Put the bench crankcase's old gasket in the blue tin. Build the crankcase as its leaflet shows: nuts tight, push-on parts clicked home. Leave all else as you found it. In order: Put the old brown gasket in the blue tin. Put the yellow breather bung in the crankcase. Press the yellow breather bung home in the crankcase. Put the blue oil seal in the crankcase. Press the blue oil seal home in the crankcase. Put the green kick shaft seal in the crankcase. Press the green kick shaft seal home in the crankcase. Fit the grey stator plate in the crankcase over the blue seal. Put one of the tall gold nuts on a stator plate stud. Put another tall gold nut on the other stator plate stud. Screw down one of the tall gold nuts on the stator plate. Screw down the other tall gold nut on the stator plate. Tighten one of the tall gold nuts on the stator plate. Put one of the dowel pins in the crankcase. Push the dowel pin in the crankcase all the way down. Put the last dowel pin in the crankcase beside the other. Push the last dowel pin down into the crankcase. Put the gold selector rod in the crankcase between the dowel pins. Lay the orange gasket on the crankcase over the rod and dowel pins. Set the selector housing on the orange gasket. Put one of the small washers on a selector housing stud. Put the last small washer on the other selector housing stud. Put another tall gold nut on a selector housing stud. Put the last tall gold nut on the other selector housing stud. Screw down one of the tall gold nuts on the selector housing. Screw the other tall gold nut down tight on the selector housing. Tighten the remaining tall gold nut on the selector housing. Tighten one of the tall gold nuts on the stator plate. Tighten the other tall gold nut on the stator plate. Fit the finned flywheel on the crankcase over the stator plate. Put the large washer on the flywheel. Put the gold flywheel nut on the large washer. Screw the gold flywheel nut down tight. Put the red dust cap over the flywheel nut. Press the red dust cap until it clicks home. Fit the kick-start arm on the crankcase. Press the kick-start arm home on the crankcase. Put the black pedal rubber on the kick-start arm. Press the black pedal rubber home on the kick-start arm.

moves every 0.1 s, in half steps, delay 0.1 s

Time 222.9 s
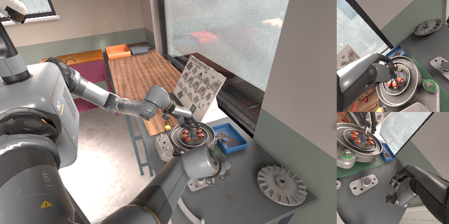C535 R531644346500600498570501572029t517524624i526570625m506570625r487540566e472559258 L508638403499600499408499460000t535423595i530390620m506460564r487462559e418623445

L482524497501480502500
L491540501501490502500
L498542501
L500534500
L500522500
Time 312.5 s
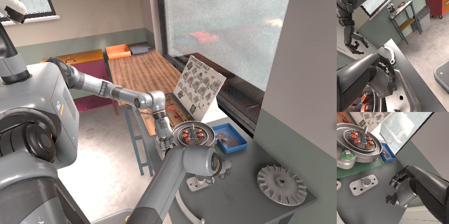C535 R531643347500600498570501572030t517524623i526570625m506570624r487541566e461596258 L485655396499600501465499594000t517461607i525442608m506456569r487459560e405612469

hold
Lt500499500i500501500
Lt500499500i500501500
L498502501t500501500i500499500
Lt500502500i500498500
Lt500503500i500498500
Lt500503500i500497500
Lt500504500i500496500
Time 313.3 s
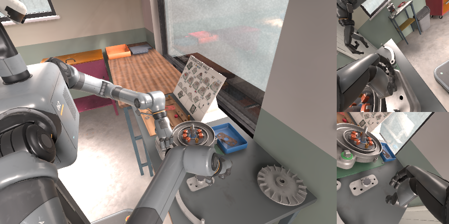C535 R531643347500600498570501572030t517524623i526570625m506570624r487541566e461596258 L485655396500600501465499594000t517463607i525440608m506456569r487459560e405612469

Li500498500
hold
hold
hold
hold
L499490503t500504500i500498500m500500501r500500501
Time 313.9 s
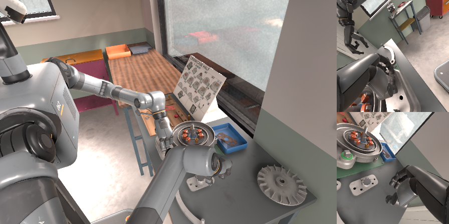C535 R531643347500600498570501572030t517524623i526570625m506570624r487541566e461596258 L484655396500600501465499594003t517467607i525437608m506456569r487459560e405612469

L499474503t500505500m500501503r500501504
L500460500t500505501m500500505r500501505
L500454496500502500500
L500468493496506500500m500499503r500500503
L500486488490512499500i500499500
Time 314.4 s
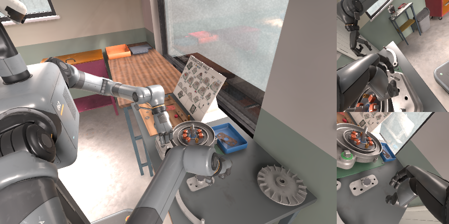C535 R531643347500600498570501572030t517524623i526570625m506570624r487541566e461596258 L484646396500600500467500594009t517472608i526436608m506456574r487460566e407609470

L499498484486518497500m500500501
L500500481483522496500
L500500481483522496500
L501502483485520498500
L501502486487514498500
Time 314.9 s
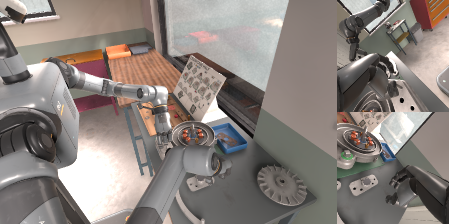C535 R531643347500600498570501572030t517524623i526570625m506570624r487541566e461596258 L485646391501599485485515598010t517472608i526435609m506456575r487460567e408611468

L500502488492510498500
L500506496494506499500
L499508498497504499500
L500506500
hold
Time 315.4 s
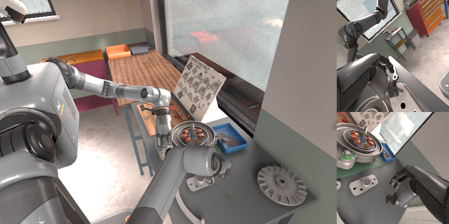C535 R531643347500600498570501572030t517524623i526570625m506570624r487541566e461596258 L485648389501598481491519598010t517472608i526435609m506456575r487460567e409612467

hold
L499502498
L499506498
L500508500
L500510500
L500512500
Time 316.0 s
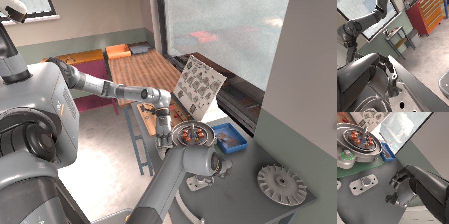C535 R531643347500600498570501572030t517524623i526570625m506570624r487541566e461596258 L485649389501598481491519598009t517472607i526435609m506456575r487460567e409612467

L500516500
L500520500t500502501
L499522498
L497526499t500504503
L498530501
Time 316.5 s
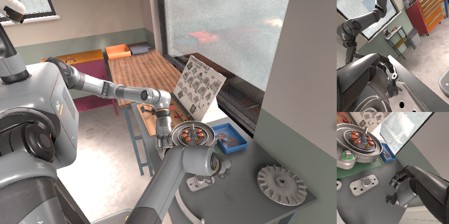C535 R531643347500600498570501572030t517524623i526570625m506570624r487541566e461596258 L485650389502598482491519598007t517469604i526435609m506456575r487460567e409612466

L498532501t500505504
L498534501t501507505
L498536504t501509506
L498540504t501510507
L498544504t501512508
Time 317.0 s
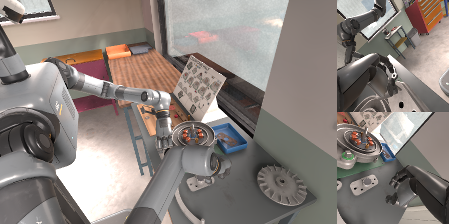C535 R531643347500600498570501572030t517524623i526570625m506570624r487541566e461596258 L485651388503598482491518598005t517467603i526435609m506456575r487460567e409613466

L506502501500500500500t501514508
Lt501515509
Lt500513506
Lt498510505
Lt497509505
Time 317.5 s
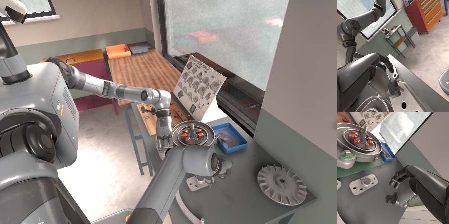C535 R531643347500600498570501572030t517524623i526570625m506570624r487541566e461596258 L486649388504598483491517598012t520475608i526435609m506456575r487460567e410612466

Lt497508504
L501516506t497507503
L501520506t497506502
L501526506t496506501
L501530506t496505501
L503532505
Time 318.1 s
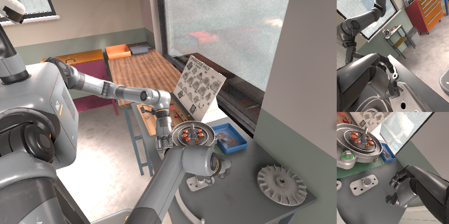C535 R531643347500600498570501572030t517524623i526570625m506570624r487541566e461596258 L485650388504598483491517598011t518473606i526435609m506456575r487460567e409613466

L502532503t497506502
L501532502
L501534502t499506503
L503534501t500505504
L503534501t500505504
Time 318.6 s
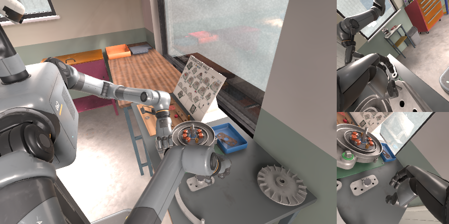C535 R531643347500600498569501572030t517524623i526570625m506570624r487541566e461596258 L486651389505599483491517598010t516472602i526435609m506456575r487460567e409613466

L501536502t500506504
hold
L500536500t500507505
Lt500508505
Lt501508505
L502538499
Lt501509505
L499538498
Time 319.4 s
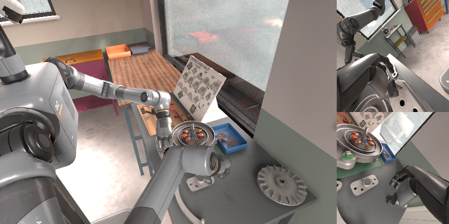C535 R531643347500600498570501572030t517524623i526570625m506570624r487541566e461596258 L486651389505599484491517598010t518472602i526435609m506456575r487460567e409613466

Lt500509505
Lt500509504
Lt500509504
L498538501t500509504
L498528501494500506500
L498516504
L497498507494500506500t501509503
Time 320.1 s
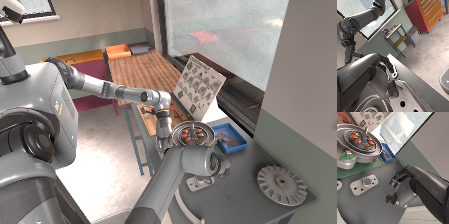C535 R531643347500600498570501572030t517524623i526570625m506570624r487541566e461596258 L486651388504598483491517598012t517474604i526435609m506456575r487460567e410613466

L495482510494500506500
L495470515t501503501
L494466518497500502500t500494501
R498500501 L496474517t499492501
R500502500 L499486514t499492501
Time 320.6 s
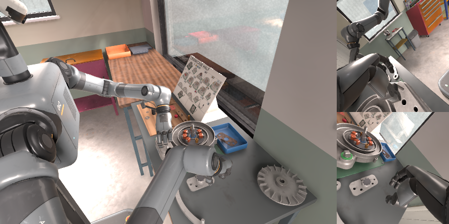C535 R531643347500600498570501572030t517524623i526570625m506570624r487541566e461596258 L485644392500598480490520598016t518479607i526435609m506456575r487460567e408610469

L501494509
hold
hold
R499500498
L500502500
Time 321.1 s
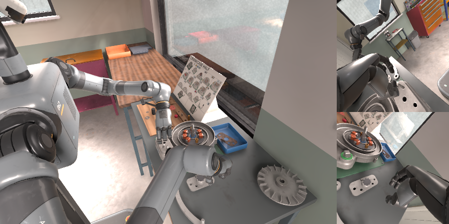C535 R531643347500600498570501572030t517524623i526570625m506570624r487541566e461596258 L485643393500598480490520598010t517472608i526435609m506456575r487460567e408610469

R500500500500496500500 L501504502503498501500
R500502500500490500500 L502508503507496500500
R500502500500486500500 L502510503513492502500
R500500500500482500500 L500512504515490502500
R500498500502476499500 L501512506516490499500
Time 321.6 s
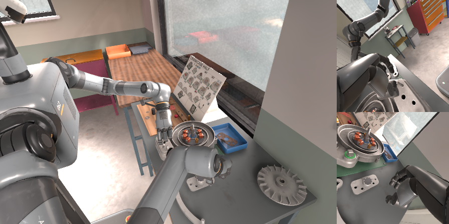C535 R531644347500600498563501577030t517524623i526570625m506570624r487541566e462594257 L485645394500599487486513598010t517472608i526435609m506456575r487460567e409609470

R500500500502474499500 L503514505516490499500
R500500500500474500500 L503516505514492501500
R500500500500474500500 L502520503513494502500
R500500500501478502500 L501524502
R499500498501484502500 L500526500
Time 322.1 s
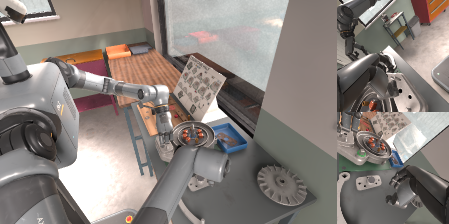C535 R531643347501600499543500590030t517524623i526570625m506570624r487541566e464591257 L486649396499600500478500598010t517472608i526435609m506456575r487460567e410609469

R500500500500488500500 L500520500500498500500
R500500500500492500500 L498512501
R500500500500496500500
R500500500500498500500 L500502500
hold
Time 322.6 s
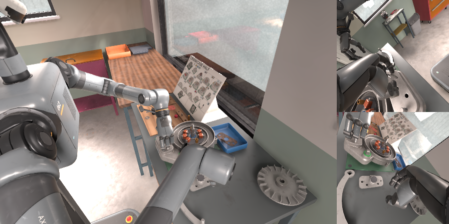C535 R531643347501600499535500594030t517524623i526570625m506570624r487541566e465591258 L485653396499600500478499597010t517472608i526435609m506456575r487460567e409610469

hold
Lt500502500
Lt500497500i500504501
hold
Li499505500
Lt500497500i500500499
hold
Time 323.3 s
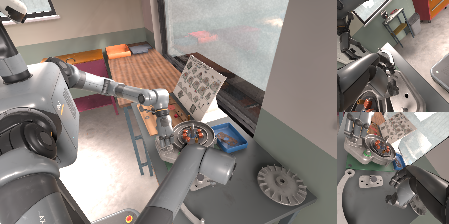C535 R531643347501600500535500594030t517524623i526570625m506570624r487541566e465591258 L486653396499600500478499597006t517470608i525438610m506456575r487460567e409610469

Lt500498500
Lt500497500
hold
Lt500497499
Lt500497499
Lt500497500
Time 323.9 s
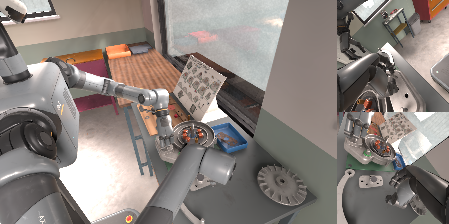C535 R531643347501600500535500594030t517524623i526570625m506570624r487541566e465591258 L486653396499600500478499597002t517465607i525437609m506456575r487460567e409610469

Lt500498500
Lt500498500
Lt500498500
Lt500498500
Lt500497500
hold
Lt500498500
Lt500497500
Lt500500499i500502499
Lt501499498i500504498m500500497r500500498
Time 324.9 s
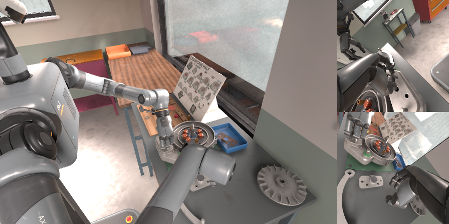C535 R531643347501600499535500594030t517524623i526570625m506570624r487541566e465591258 L486653396499600500478499597000t517459607i525437608m506456575r487460567e409610469

Lt501498497i500506498r500500497
Lm500500497
Lt500497499m500500497r500500497
Lt500498500m500500497r500500497
Lt500499500i500503499m500500497
Lt500501501i500501500m500500497r500500497
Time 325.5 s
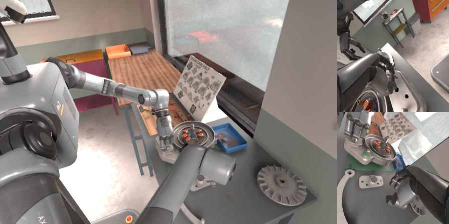C535 R531643347501600500535500594030t517524623i526570625m506570624r487541566e465591258 L485653396499600500478499597000t518458606i525439608m506456569r487460562e409610469

Li500501499m500500497
Lt500499500i500502499r500499498
Lm500499498
Li500503499m500499498r500499498
Lt500498499r500499498
Li499504498m500500498
Lr500499499
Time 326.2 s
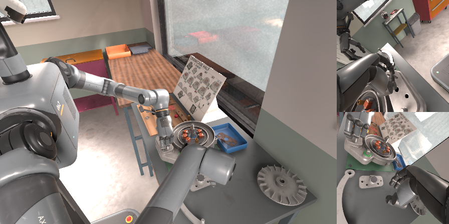C535 R531643347501600500535500594030t517524623i526570625m506570624r487541566e465591258 L486653396499600501478499597000t518458606i525439608m506455564r487458557e409610469

L501496502t500498499r500499499
L501494502
L500494500
L500494500
L500494500i500503499
